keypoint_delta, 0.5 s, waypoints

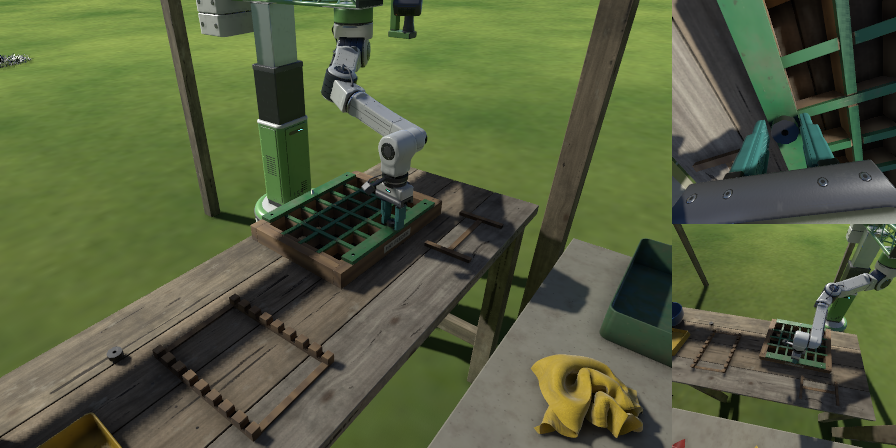R 145 666 1074, 0 100 0, -65 0 76, 39. Base. Camera 748, -1 53 85, 100 2 0

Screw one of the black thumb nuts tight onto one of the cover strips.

R499501500521499557482499442 B500500500
